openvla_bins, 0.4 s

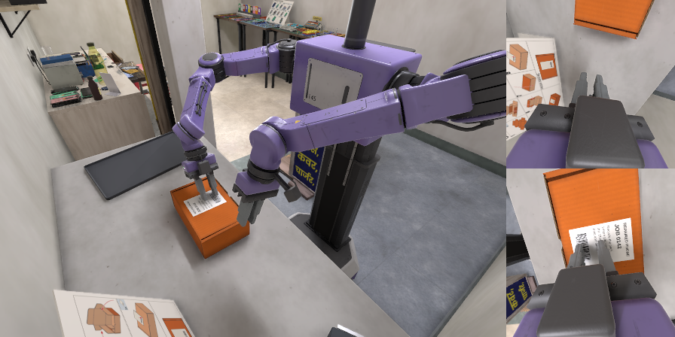R -140 81 806, 24 93 29, -83 35 -44, 28. L -16 119 606, -26 85 46, 79 -9 61, 16. Base. Camera 1465, 0 -78 -63

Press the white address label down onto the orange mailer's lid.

128 117 119 128 128 128 76 128 128 128 128 128 128 43 128 128 128
